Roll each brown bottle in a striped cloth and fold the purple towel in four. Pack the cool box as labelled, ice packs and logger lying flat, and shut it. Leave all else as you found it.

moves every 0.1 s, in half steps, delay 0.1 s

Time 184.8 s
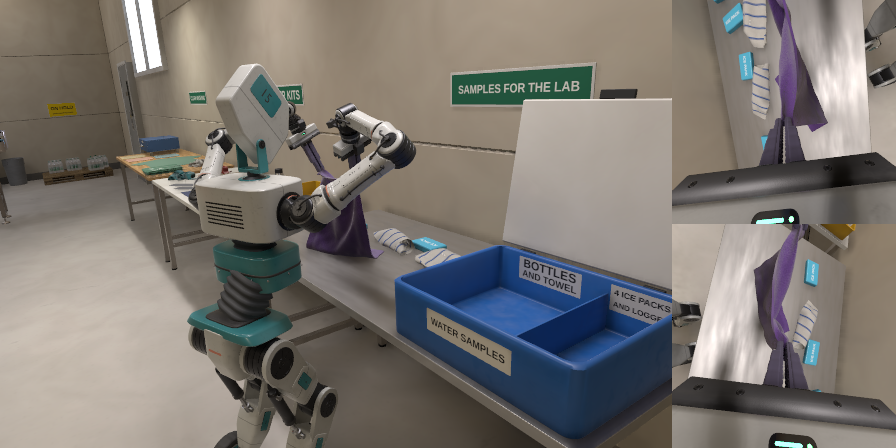C517 R516588677509586550579463550005e541550579 L482588732541591505422538451005e384553727

hold
R500488497502500499500 L500488497
R502472493 L499476496499500498500e501486492
R502454489503500498500 L500462493499502496500
R502444486 L501452492498502494500
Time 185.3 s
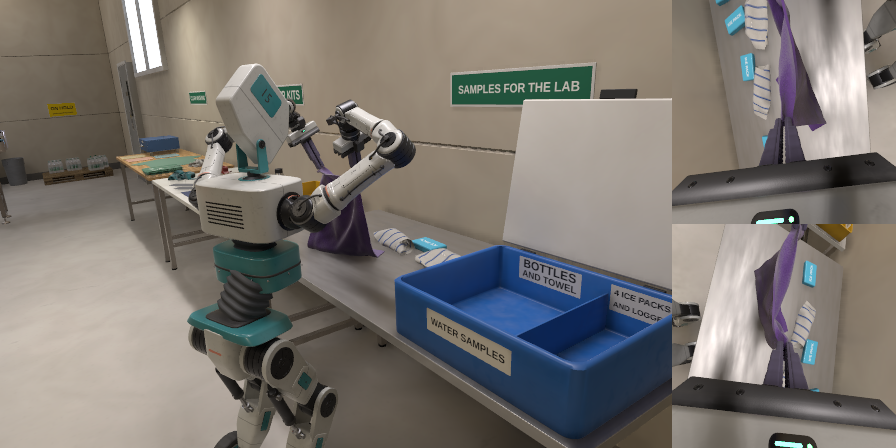C517 R516584676509586551578462549005e540550578 L481584731541591504422538451005e384552727

R502438486503500498500 L501448492497502492500
R502438486503498498500 L500450490496504495500
R502440486 L497450490496504495500
R501442484503500498500e484482492 L497450490498502494500
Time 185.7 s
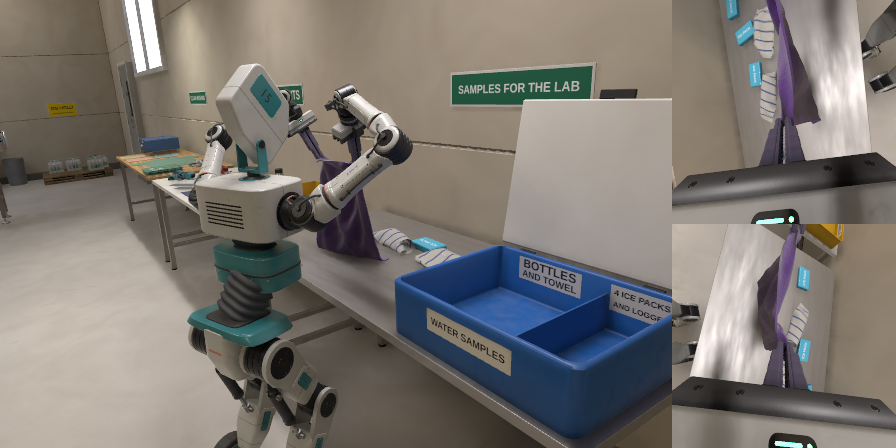C517 R517570673510584553577460549005e538547577 L481573729545589501422540452005e385549725

R497446482e484482489 L495454486498502494500
R492450476503500498500e487486490 L490458480496502495500
R485460471 L483466475496502495500
R481468464503498500500 L477472470496502495500
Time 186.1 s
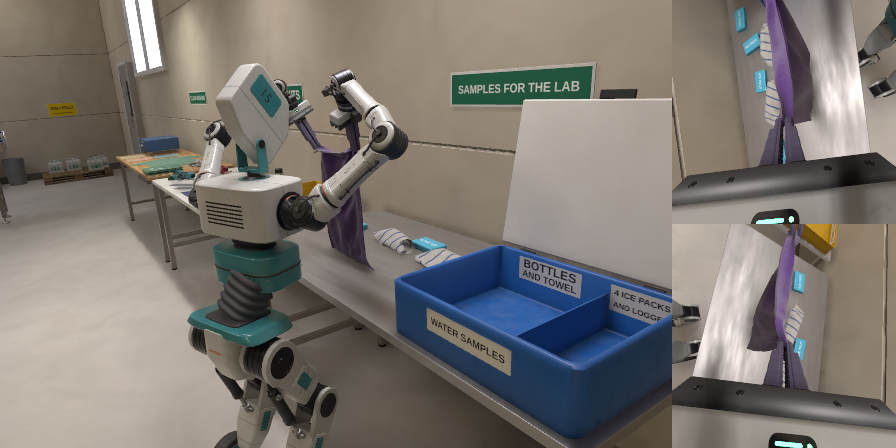C517 R515559669511583554577458548005e535544575 L480564726548587498423542452005e385546723

R473474461e501504492 L471478462496502495500
R469480456 L467484457496502498500
R468484454 L465488457496504498500
R465486454 L465490457496504498500e465498494
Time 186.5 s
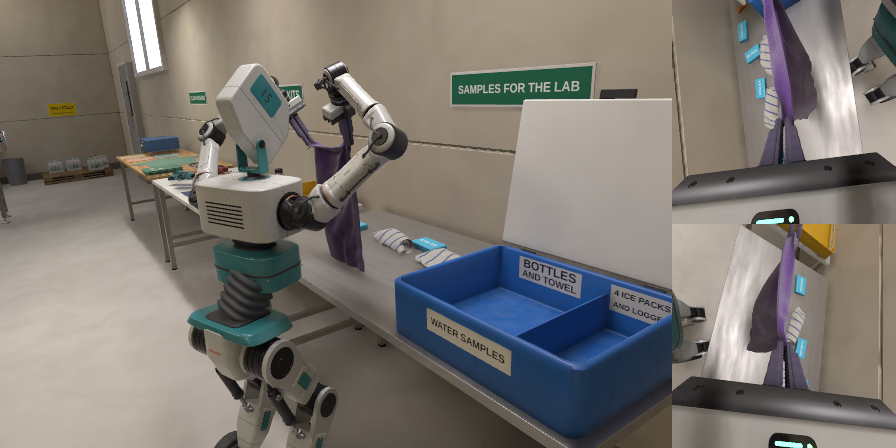C517 R509554660511582556577458548005e535544573 L473559717551586495423543452005e379546722

R470488460e497500490 L468490461496502498500
R477490470e504504499 L477492470
R487496482501500502500e504504502 L487496482
R493498490 L494498492
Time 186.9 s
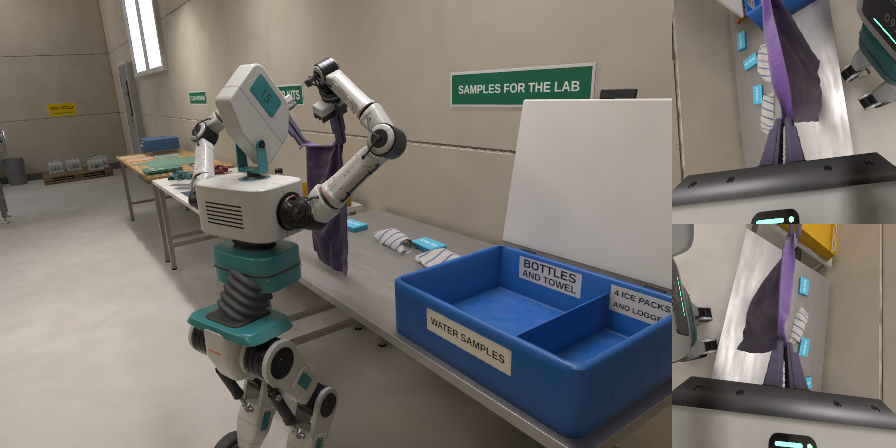C517 R503551652511582556577457548005e534544570 L467557710552585493423543452005e373545721

hold
L499500498499500498500
hold
hold
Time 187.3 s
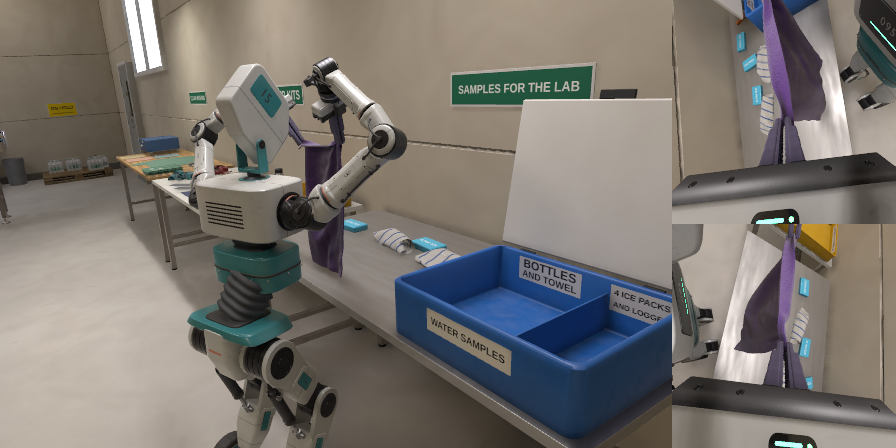C517 R503551651510582556577458548005e534544570 L466557709552585492423542452005e372545721

hold
hold
hold
hold
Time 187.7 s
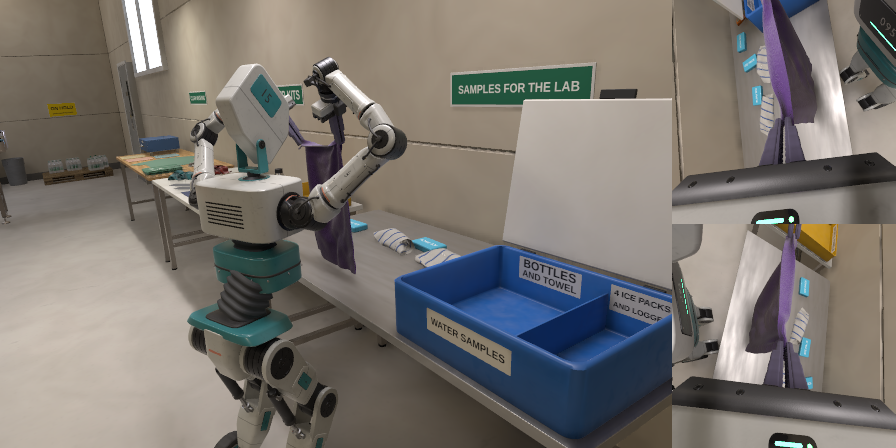C517 R503551651510582556577458548005e534544570 L466557709552585492423542452005e372545721

hold
hold
hold
hold
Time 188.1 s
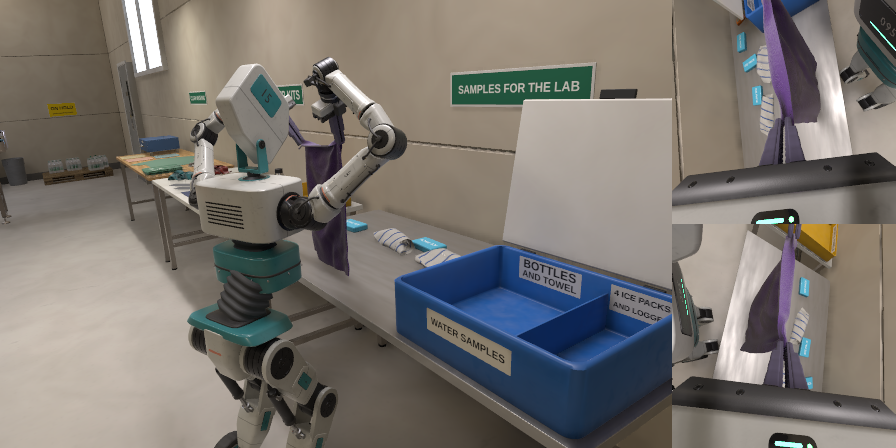C517 R503551651510582556577458548005e534544570 L466557709552585492423542452005e372545721

hold
hold
hold
hold
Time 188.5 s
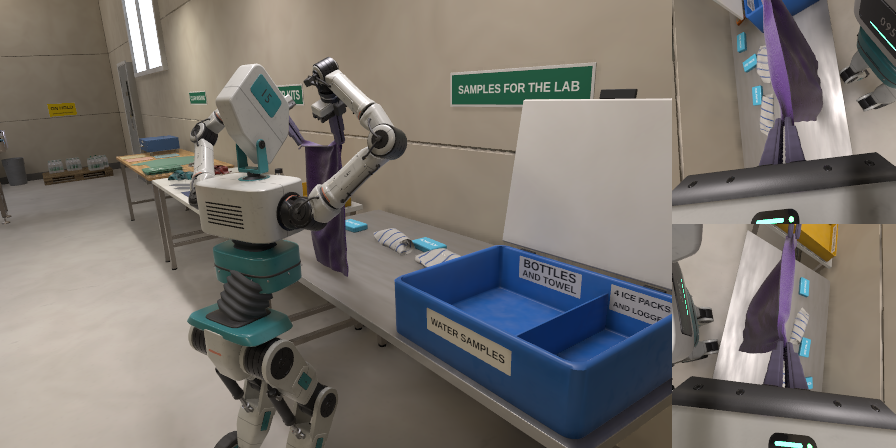C517 R503551651510582556577458548005e534544570 L466557709552585492423542452005e372545721

hold
hold
hold
hold
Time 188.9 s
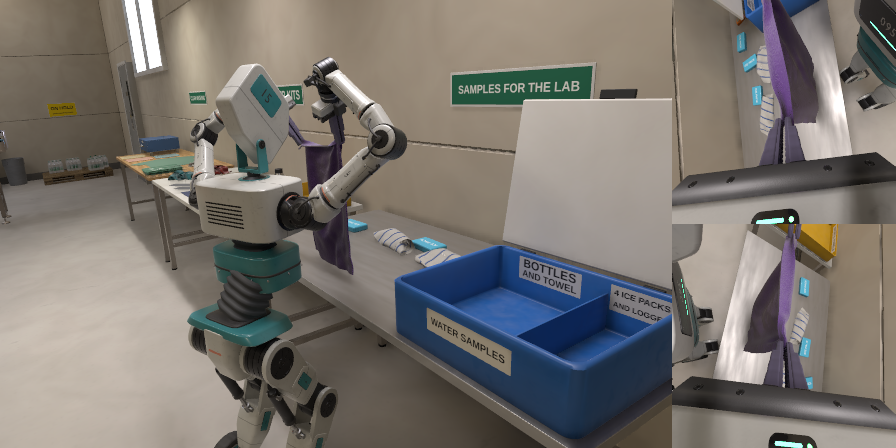C517 R503551651510582556577458548005e534544570 L466557709552585492423542452005e372545721

hold
hold
hold
hold
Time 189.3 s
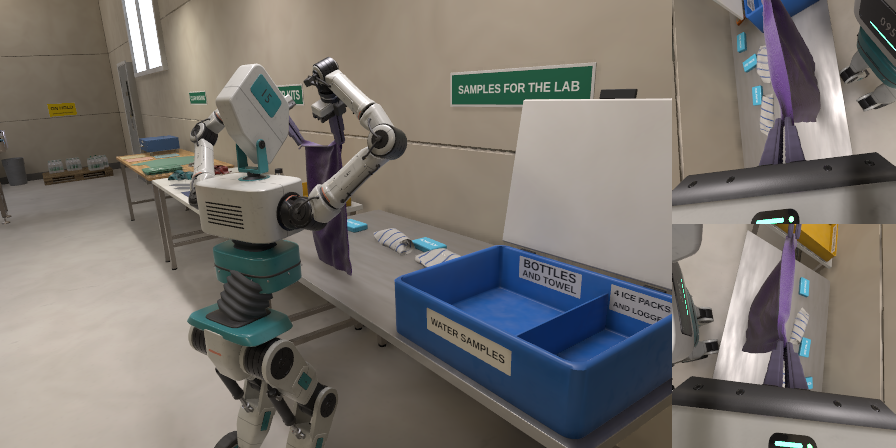C517 R503551651510582556577458548005e534544570 L466557709552585492423542452005e372545721

hold
hold
hold
hold
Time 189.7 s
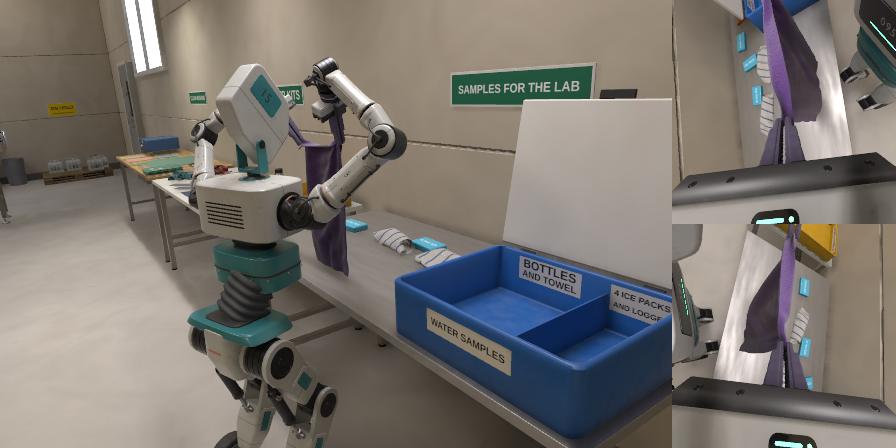C517 R503551651510582556577458548005e534544570 L466557709552585492423542452005e372545721

hold
hold
hold
hold
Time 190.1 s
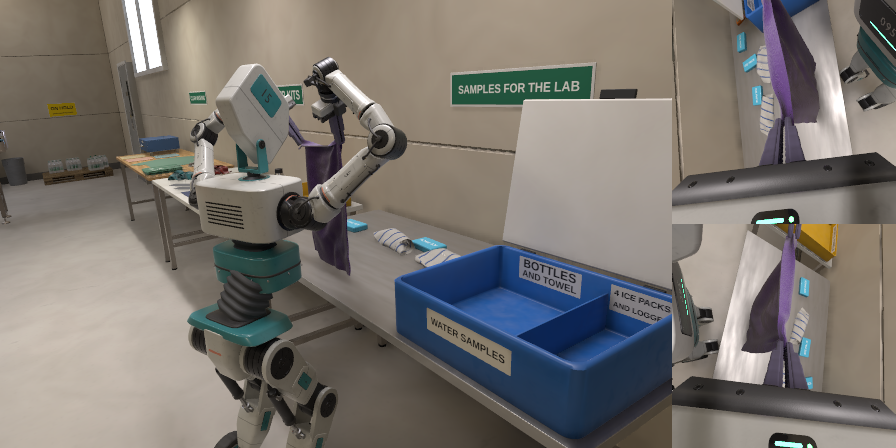C517 R503551651510582556577458548005e534544570 L466557709552585492423542452005e372545721

hold
hold
hold
hold
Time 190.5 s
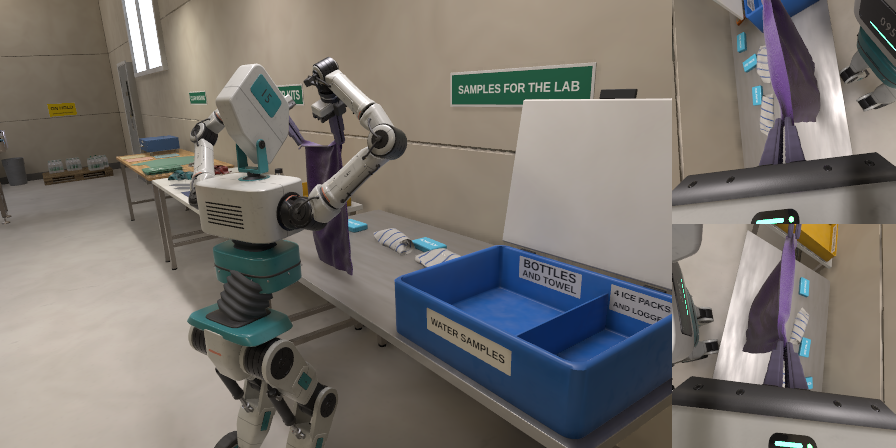C517 R503551651510582556577458548005e534544570 L466557709552585492423542452005e372545721

hold
hold
hold
hold
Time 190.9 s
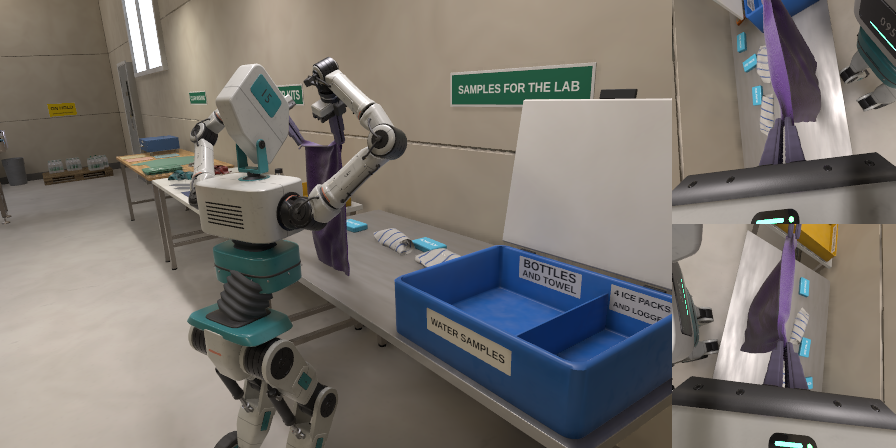C517 R503551651510582556577458548005e534544570 L466557709552585492423542452005e372545721

hold
hold
hold
hold
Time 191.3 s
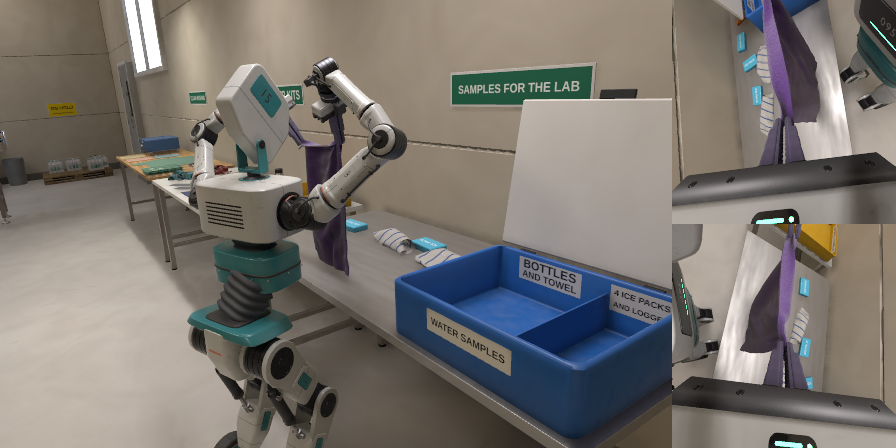C517 R503551651510582556577458548005e534544570 L466557709552585492423542452005e372545721

hold
hold
hold
hold
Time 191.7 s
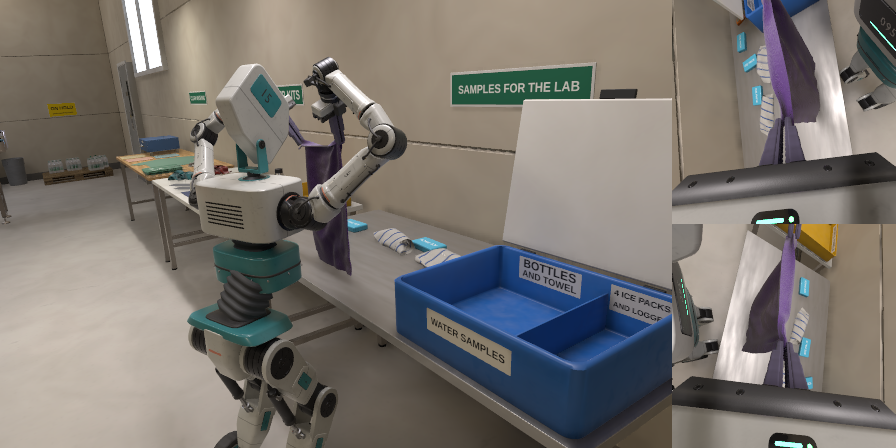C517 R503551651510582556577458548005e534544570 L466557709552585492423542452005e372545721

hold
hold
hold
hold
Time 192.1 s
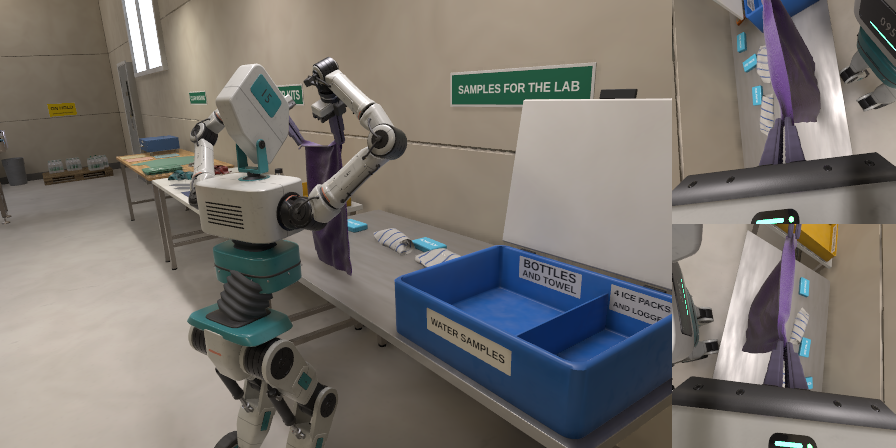C517 R503551651510582556577458548005e534544570 L466557709552585492423542452005e372545721

hold
hold
hold
hold
R495500496 L495498496
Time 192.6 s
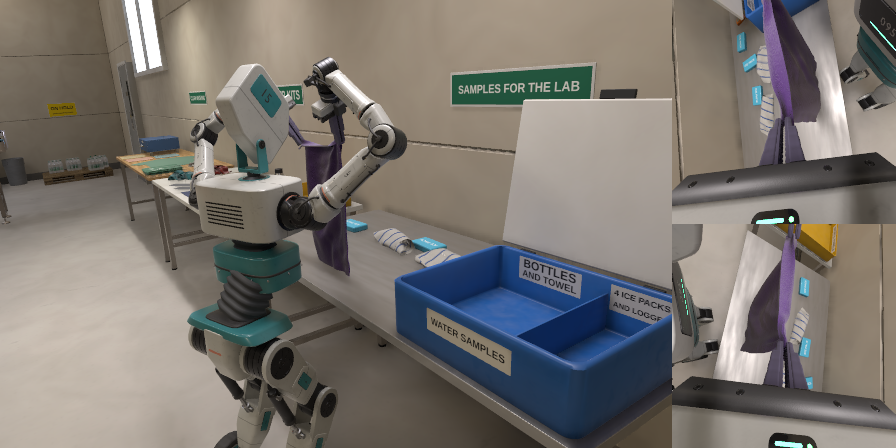C517 R503551651510582556577458548005e534544570 L466557709552585492423542452005e372545721

R490500493498500501500 L488498494500500503500
R482500489497500502500 L482498489498500504500
R479500486498500504500 L479498486498500504500
R482502489498498504500 L482500489498500504500
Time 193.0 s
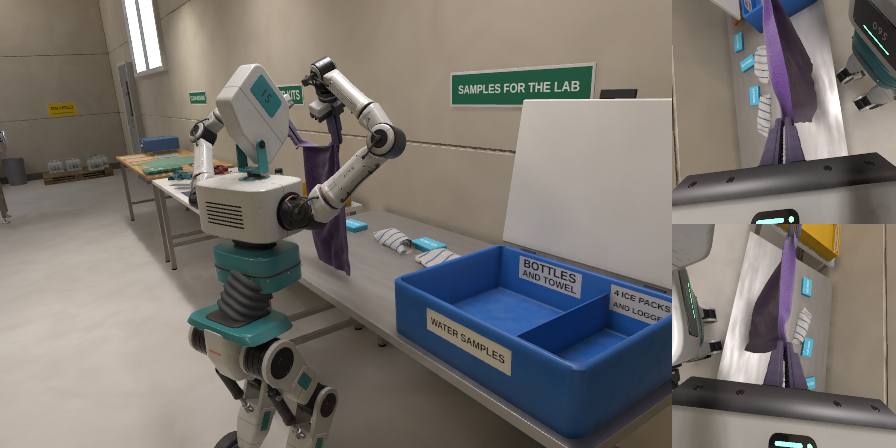C517 R500551649509583555578459548005e533543570 L464557707550586492423540451005e371545721

R488504491498498504500 L487502492
R500510500 L500510500497500502500
R510516507 L512516509
R522522513 L524522515500502500500
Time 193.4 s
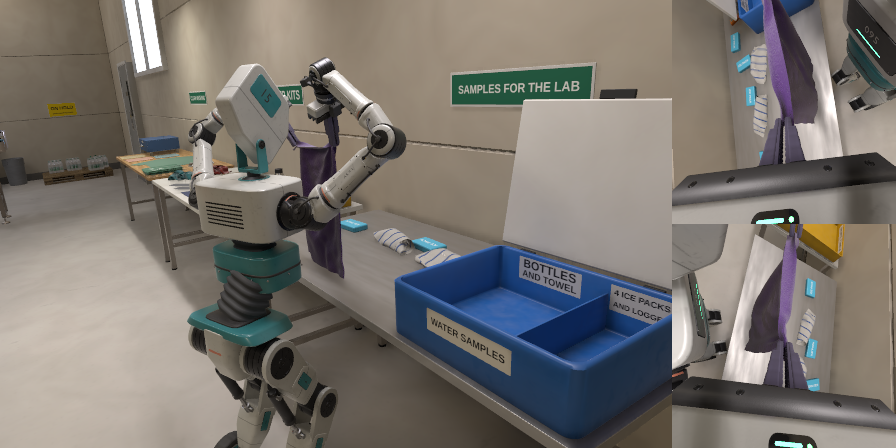C517 R498553648507584554578462549005e534544570 L462558706549587490422538450005e370545721

R530526520499500498500 L529526518502500499500
R534532522 L533532520503498498500
R534534522500502497500 L535534523
R537538522499502496500 L538536524504500499500
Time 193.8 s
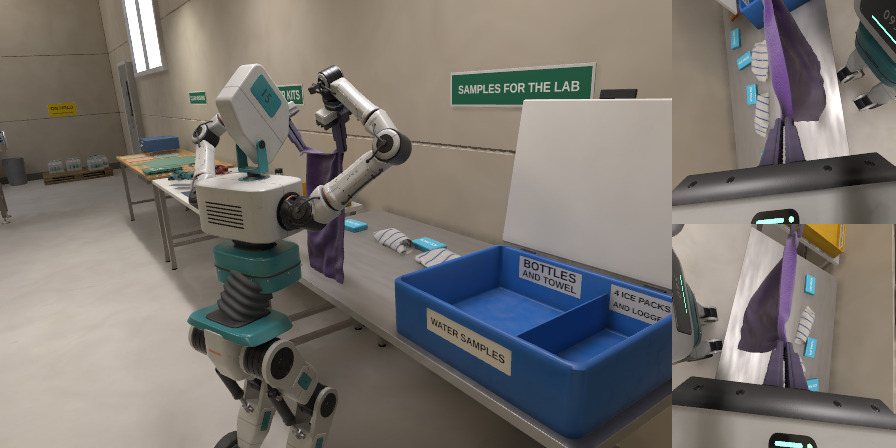C517 R505559653507584554578461549005e537547570 L469565710549587491422539451005e373547723

R538540524e512518496 L538540524
R538542524498502497500 L537544525504498499500
R538542524498502497500 L537542525504498499500
R538544524499502496500 L538542524506498501500e521504504
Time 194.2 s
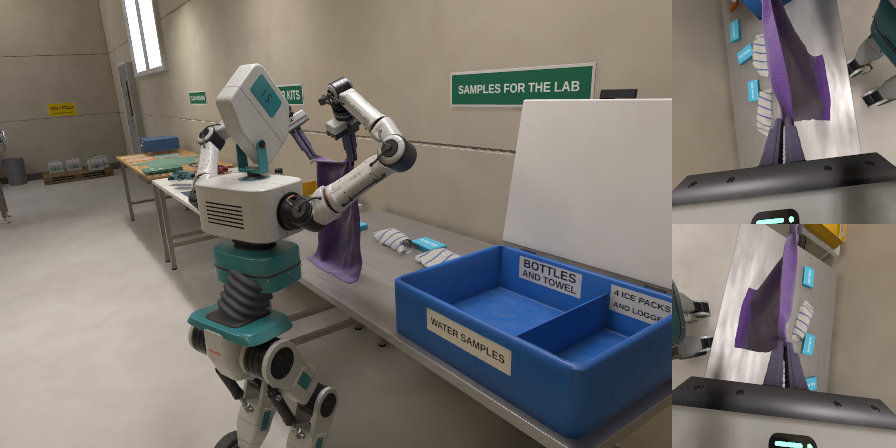C517 R513568658510585552578460549005e540552570 L477574716549587494422540452005e377550725

R539542525499502496500 L539544525506498501500e522504503
R540542523498502497500 L539542525504498499500
R538542524498502497500 L538542527504498499500
R538544524499502496500 L538544524504498499500
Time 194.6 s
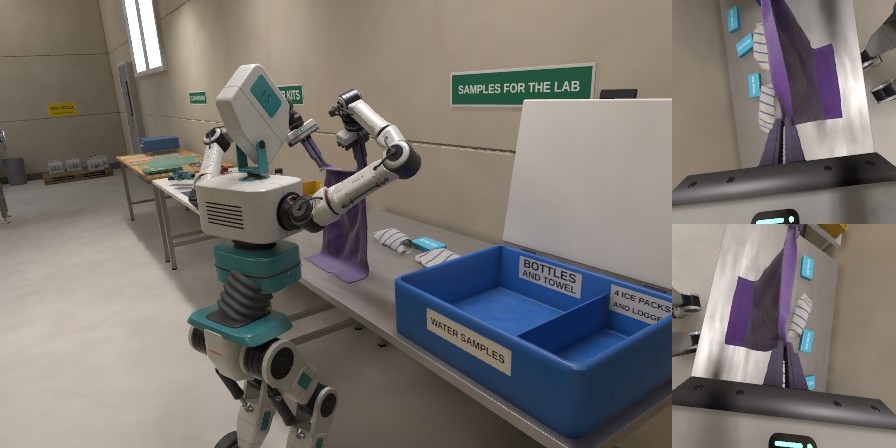C517 R522577663513585551577459549005e543556571 L485583721549587497423541452005e382552727

R538544524499502496500 L537544522503498500500
R537544522498502497500 L537544522504498502500
R535544523498502497500 L537544525
R537546522498502497500e506510505 L535544523503498500500
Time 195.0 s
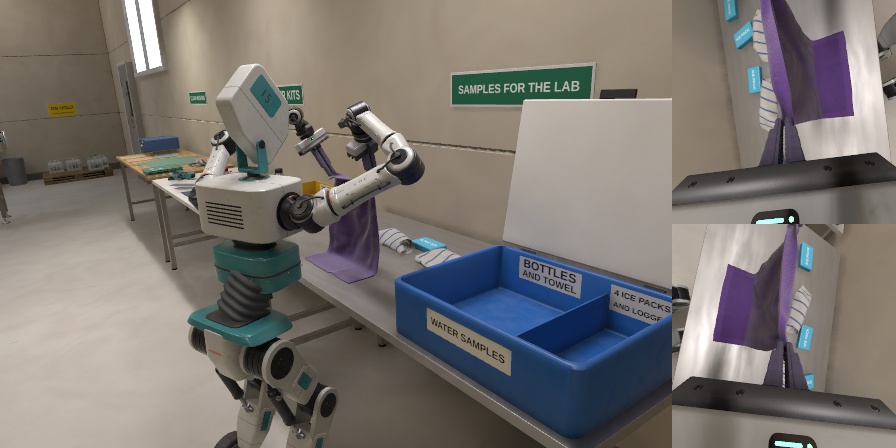C517 R530587668516586549577458548005e546561572 L494593726547588500423542452005e389555728

R535546523498502497500 L535546523504498499500
R535544523498502497500 L535546523506498501500
R537546522 L535546523504498502500
R537546522497502500500 L537546522503498500500
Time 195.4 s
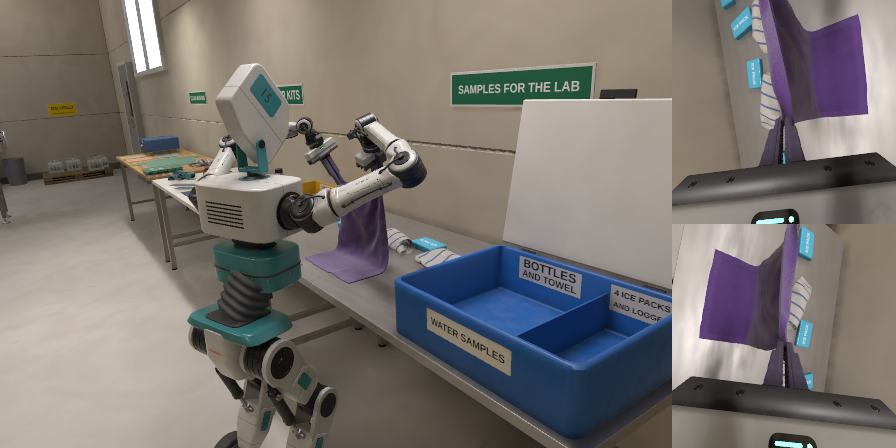C517 R538598673518586547577458548005e547563574 L502603731546589503423542452005e396558729

R536544521496502498500 L537546522503498500500
R534546522 L535544523504498502500
R534544522498502497500 L534544522504498502500
R529536518 L529536518
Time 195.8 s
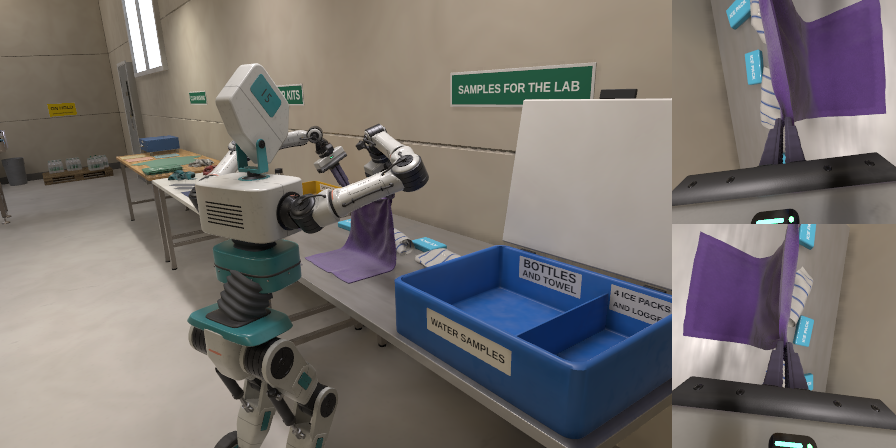C517 R546608678519587545577458549005e549567577 L510613736545589506423542452005e404563729

R521526514 L521528514503498500500e521506494
R513516508 L513516510
R508510504 L508506504
R504504502499500498500 L503504500
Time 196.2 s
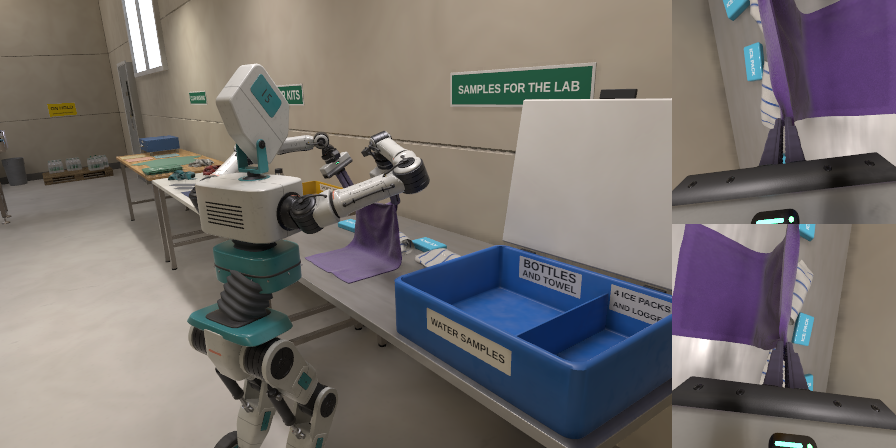C517 R550613681520588544577458548005e550569579 L514619739544589507423542452005e409565728

hold
L498500501
hold
hold
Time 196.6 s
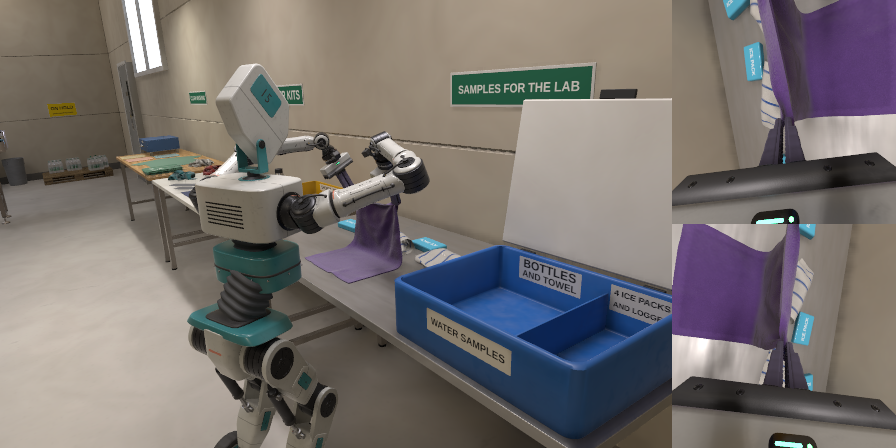C517 R551614681521588543577458549005e550569579 L514619739544589507423542452005e409565728

hold
hold
hold
hold
hold
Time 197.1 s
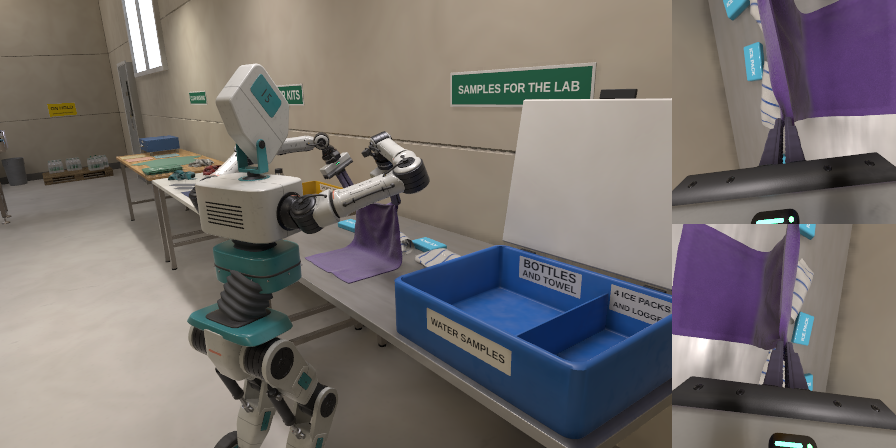C517 R550613681521588543577458549005e550569579 L514619739544589507423542452005e409565728

hold
hold
hold
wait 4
R493508498498502501500 L496506498501500502500
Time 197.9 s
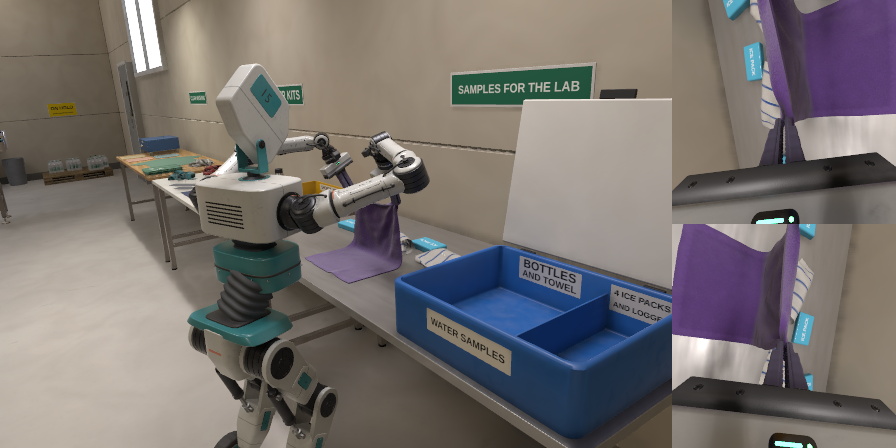C517 R550613681521588543577458549005e550569579 L514619739544589507423542452005e409565728

R488518494497502502500e498496501 L492516496500500503500
R483530490494502505500e500498503 L485524494498498507500
R476536488492500506500e501502504 L480530493497498510500
R471540485490500507500 L477534490498498511500
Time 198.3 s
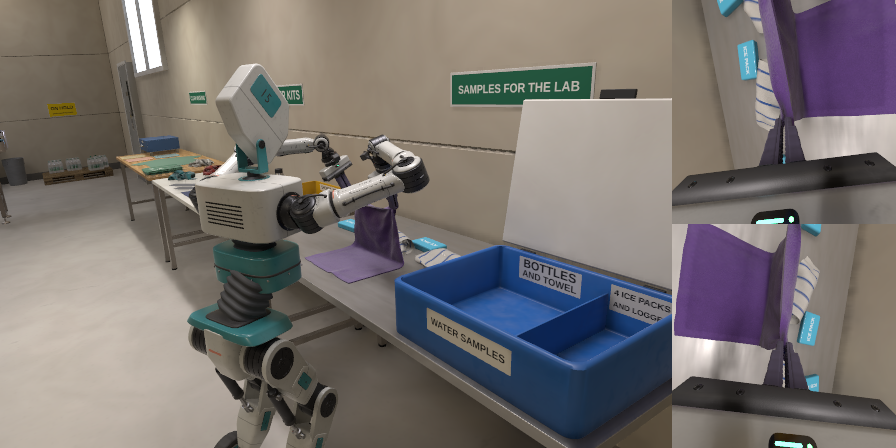C517 R547618680519590540578461549005e550569580 L512623738541591507422539451005e409566728

R470536483490502507500 L474534489498498511500
R467534483492502506500 L470530487498500511500
R463534481492500506500 L468528484497500510500
R463534478492500506500 L464528482497498510500
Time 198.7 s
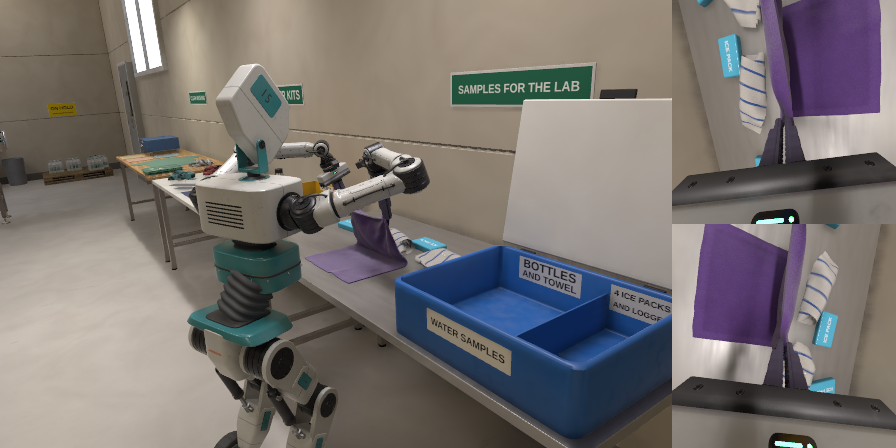C517 R540626676515593534580468551005e551570581 L506630735534594506420532450005e408567729

R463532478492502506500 L464528482497498510500
R460532477492502506500 L466528481497500510500
R460532477492500506500 L464528482497500510500
R462532479493500508500 L464528482497498510500
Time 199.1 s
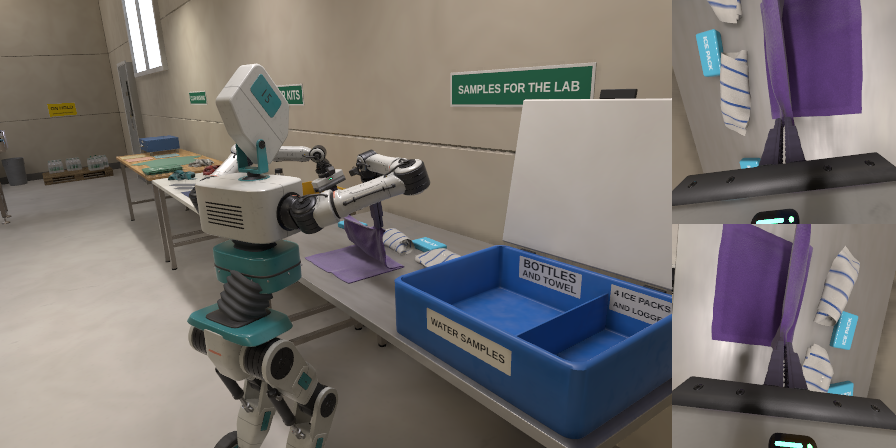C517 R532633671511595529582475552003e551571581 L498636731527596505418526449005e405567731

R462534479493500508500e501500504 L466530481497500510500
R464536479494500505500 L468532481497500510500
R466536481494500505500 L470534483499500508500
R467538480494502505500 L470536483499498508500
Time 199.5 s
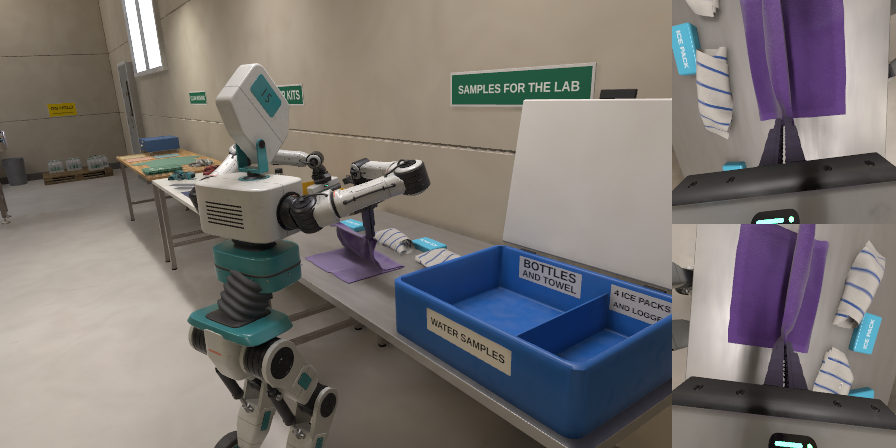C517 R524641667507597524583480552003e552571583 L491643727521598504417520448005e402568732

R468538481492502503500 L471536485499498508500
R467540483492500503500 L471536485499500508500
R467540483494500505500 L471536485498500507500e494502502
R468538481495500504500 L471536485498500507500
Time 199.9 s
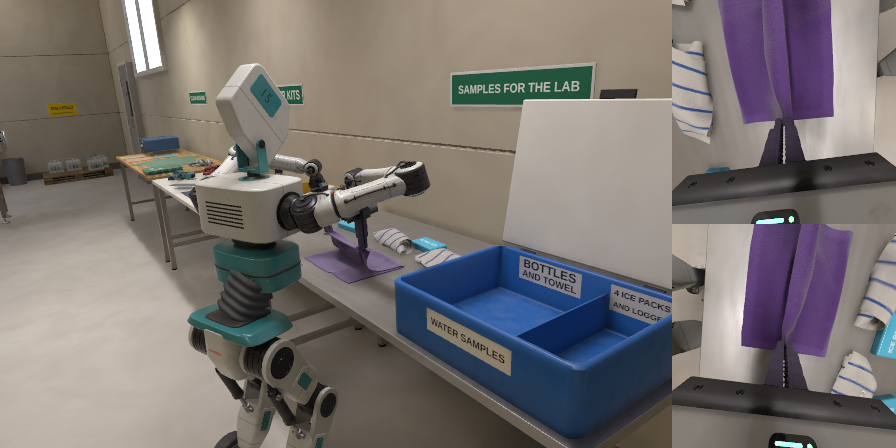C517 R516650663505598519584485553003e552573586 L484651724515599503416515447005e401570733

R470538480495500504500 L474534485500500507500
R472538483495500504500 L475536487500500507500
R474536485495500504500e499504521 L478534487499500506500
R478534487494500502500 L479534488499500506500
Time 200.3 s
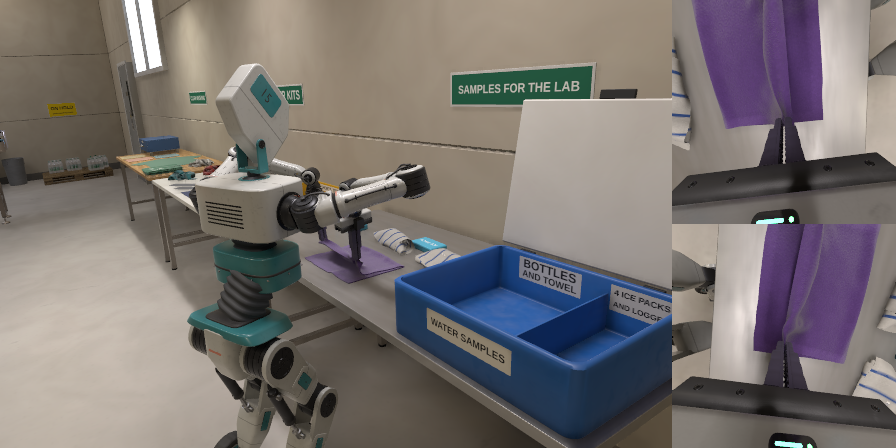C517 R510658659502599516584489553003e553576589 L478659721511599503416511447005e400571733

R480532487496500501500 L482532489501500504500
R483534488496500501500 L484532489501500504500
R483532488496500501500 L484530489501500504500
R486526491 L486526491
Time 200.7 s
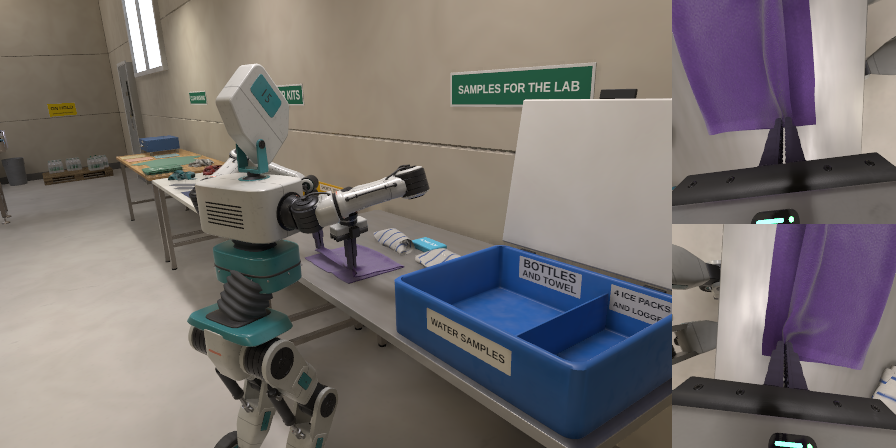C517 R506665656502599512584492553003e553577594 L474666718507600503415508447005e401573734

R490518493498500501500 L490518493500500503500
R494512495498500501500 L495512496
R496508498498500501500 L497506500
L497502500
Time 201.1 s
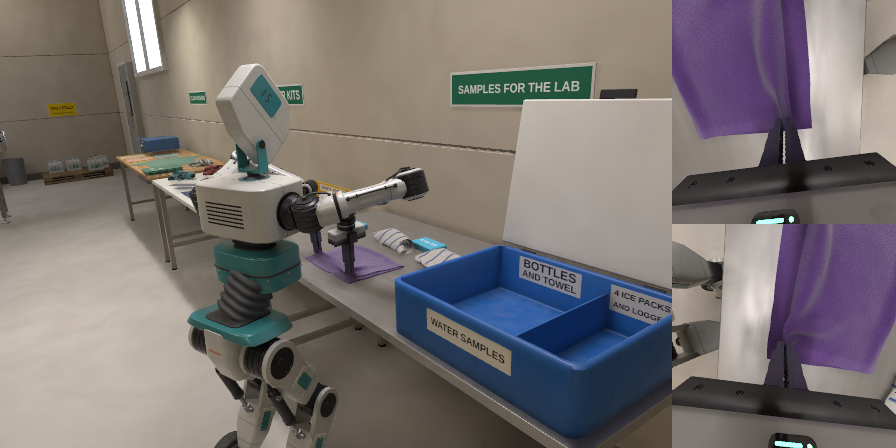C517 R504669655501599511584493553003e553579597 L473670717506600503415507447005e401575734

hold
L500500500
hold
R500500500500500500540 L500500500500498500540
R500500500500500500540 L500500500500498500540
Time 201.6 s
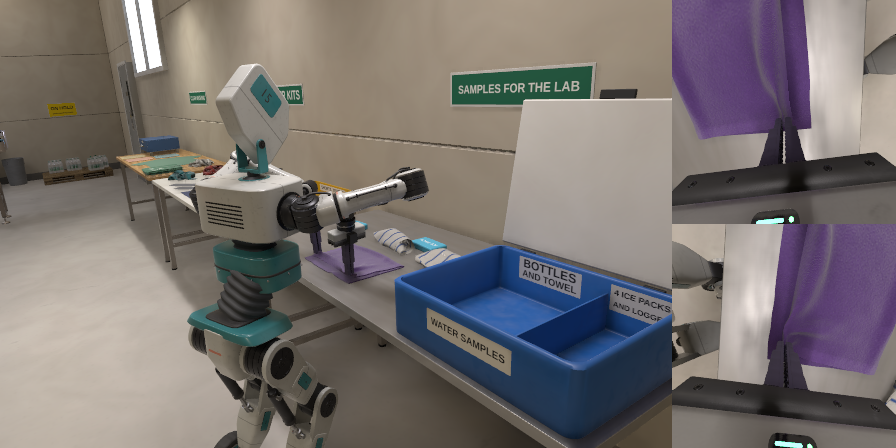C517 R503669655501599511584493553003e553579597 L472670717506600503415507447005e401575734

R500500500500500500540 L500500500501500502540
R500500500500500500540 L500500500501500502535
R500500500500500500533 L500500500500500500500
hold
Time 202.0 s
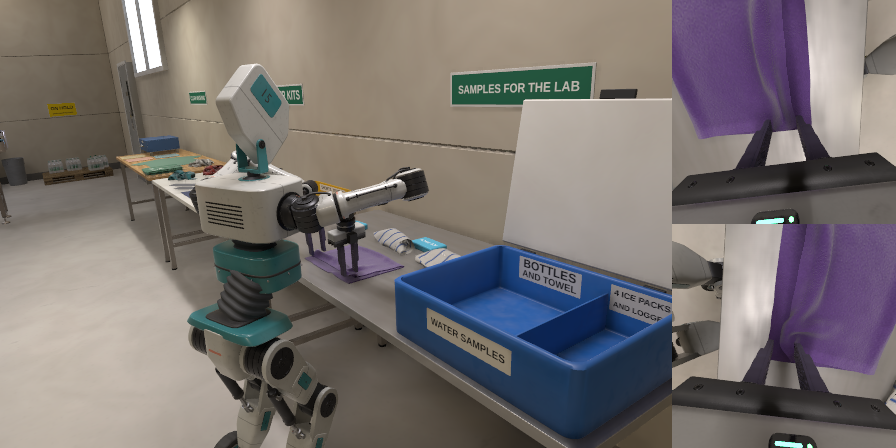C517 R504669655501599511584493553044e553579597 L472670717505600504416507447045e401575734

hold
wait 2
R500496497 L499498498
R501494494 L495496496
R500494493 L494494495
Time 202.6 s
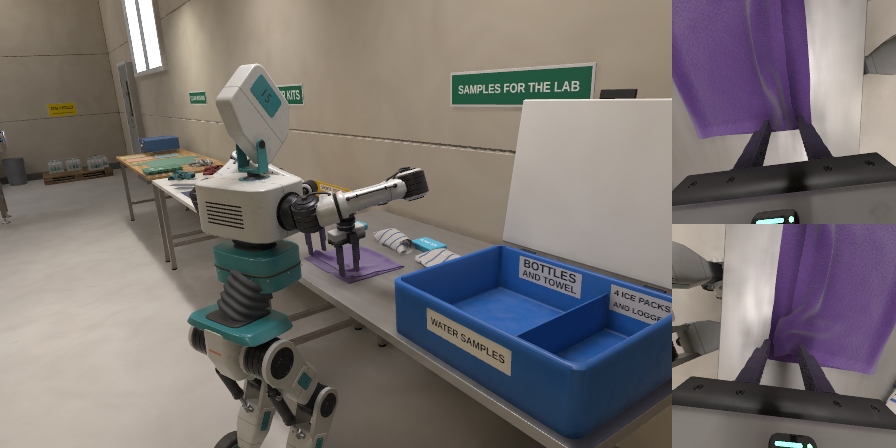C517 R503669655501599511584493553050e553579597 L472670717506600504416507447050e401575734

R501492494 L495492496
R502484496498500501500 L496482498
R502472496 L496470498498500501500
R502464496498500501500 L493462498498500504500
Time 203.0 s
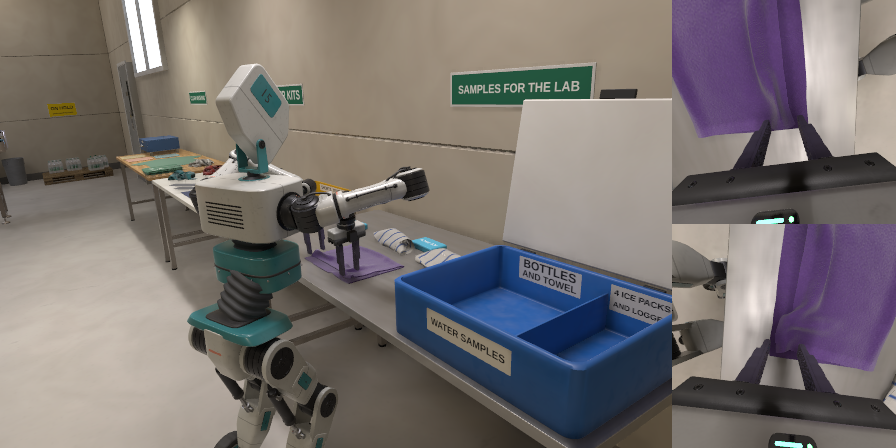C517 R504667654501599511584493553050e553578595 L471667716506600504416507447050e400574734

R502460493498500504500 L493458498
R502464496e497482482 L496464498500500503500e495478494
R502474496498500501500e497484490 L499474498e498482494
R502484499498500501500e496492498 L500484500498500501500
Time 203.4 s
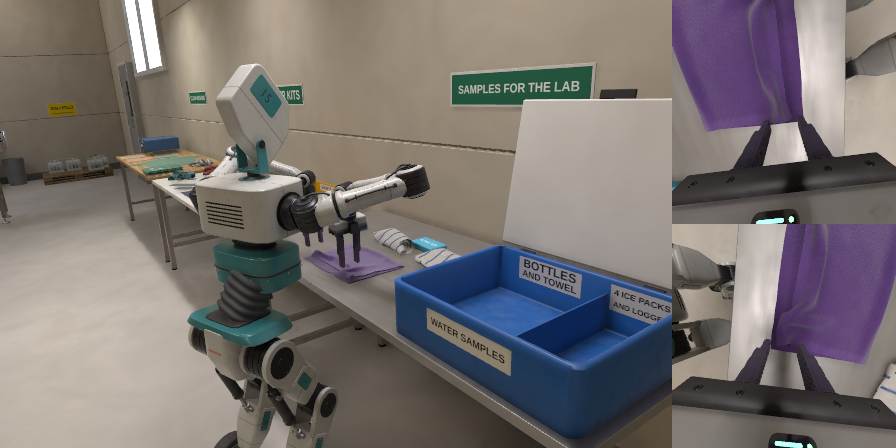C517 R504659652499599510585496553050e553575590 L470659716504600503416505447050e398570733

R503492500 L500490500498500501500
R500496500
hold
R500500500
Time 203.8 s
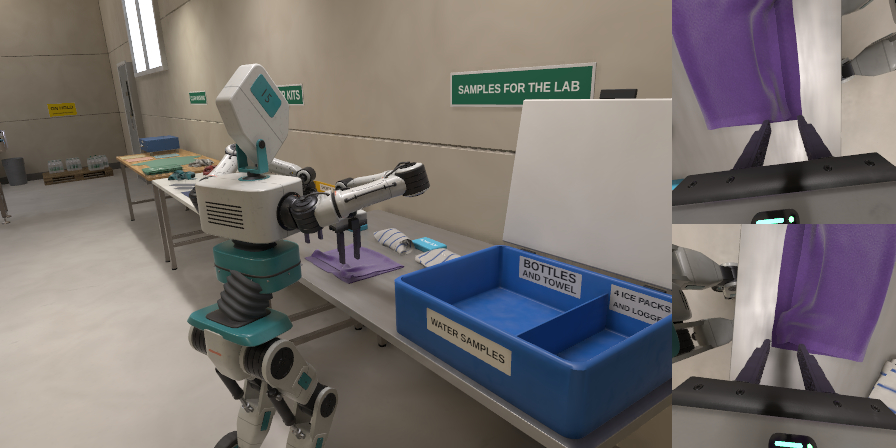C517 R504656652498600509585496553050e552574589 L470656715503600502415504447050e398568733

hold
R503502500500502500500
R509502506498508501500 L502500496500504500500
R520500513497516500500 L504500492500508500500
R532500519497524500500 L506502485498512501500
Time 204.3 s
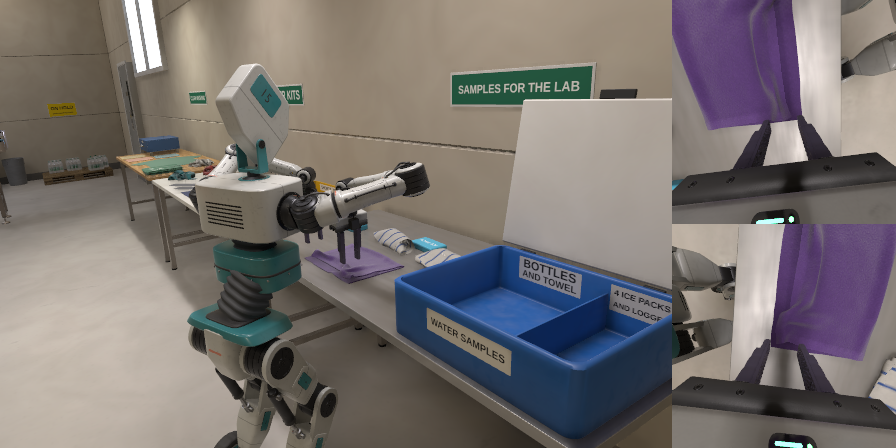C517 R505656653498600509586497551050e553574589 L470657715503600502415504448050e398568733

R541502524497532500500 L508502481498514501500
R543502527497534500500 L511502482500516500500
R543500527499534498500 L511502482500516500500
R543500527499536498500 L510502480498516501500
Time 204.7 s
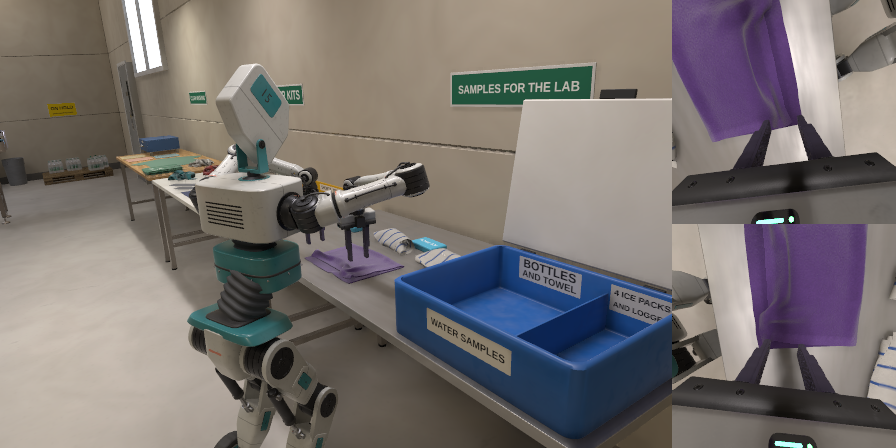C517 R513657658500600507595498531050e553575591 L472657712503600501410503457050e401569732

R545500526497536500500e496494515 L510500480500516503500
R543502527497534500500e498494514 L511500482501516502500
R543502527498534501500e498498514 L510500483500516500500
R542500526498536501500 L508502481498516501500
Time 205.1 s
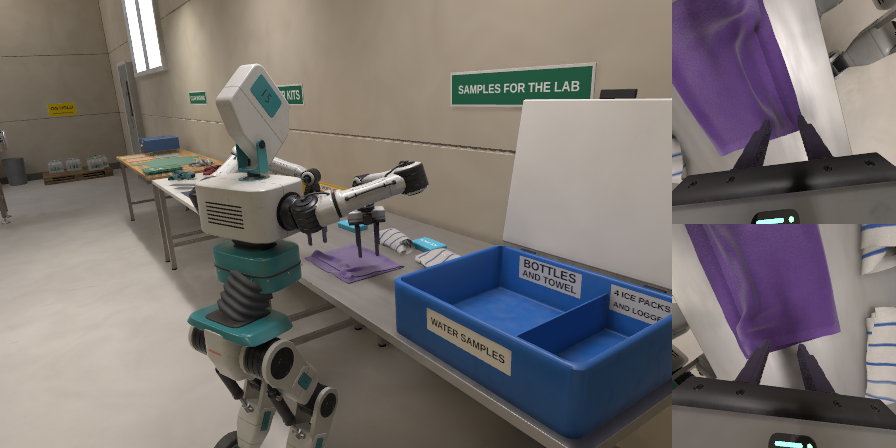C517 R523657664502600504600498505050e552574594 L474657707502600501405502468050e405569731

R543500527498536501500 L510502480498516501500
R543502527497534500500 L511500482500516500500
R543502527497534500500 L511500482500516500500
R542500526498534501500 L510502480498516501500
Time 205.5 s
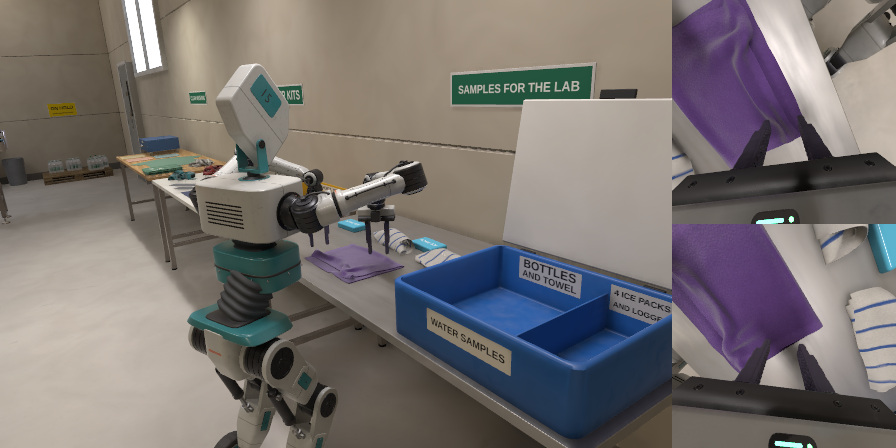C517 R533657669501600502597499478050e552574597 L476657703501600500402501480050e408570730

R542500526498534501500 L510502480498518501500
R537502525498532501500 L512502476501520502500
R530504523500530500500 L513504475501520502500
R520504517500526500500 L519506468500524500500
